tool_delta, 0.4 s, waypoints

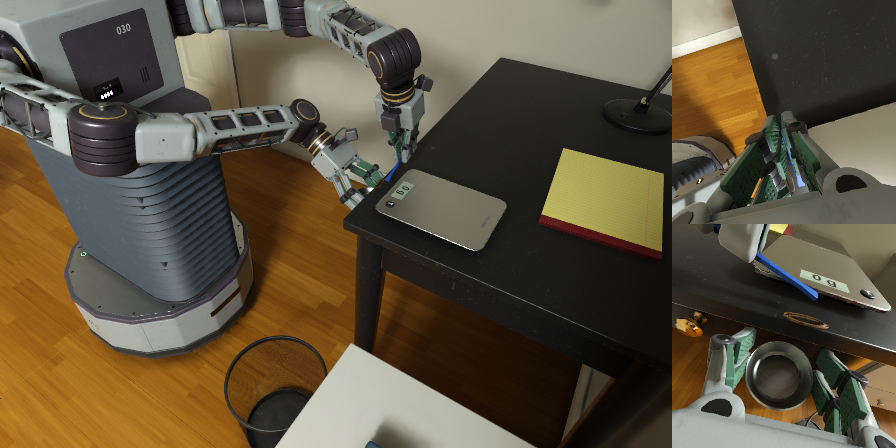R 82 630 788, 70 56 -45, -54 1 -84, 77. L 152 528 824, 21 95 21, 82 -6 -57, 7. Camera 1335, 0 67 74, 100 -1 0

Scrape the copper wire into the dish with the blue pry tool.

R500500500501500499491 L499487507501505501501
